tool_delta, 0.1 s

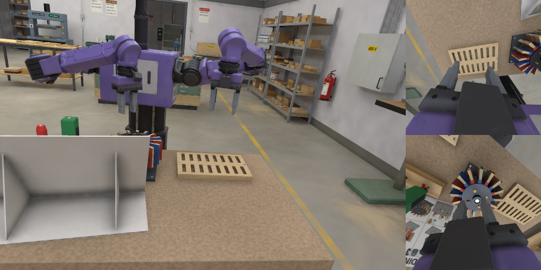R -247 280 921, 0 100 0, 68 0 73, 35. L 91 225 853, 0 100 0, -97 0 23, 63. Base. Camera 515, 4 36 93, 99 -10 0

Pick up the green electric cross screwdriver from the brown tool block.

R503470482500500541531 L500500500 B500500500
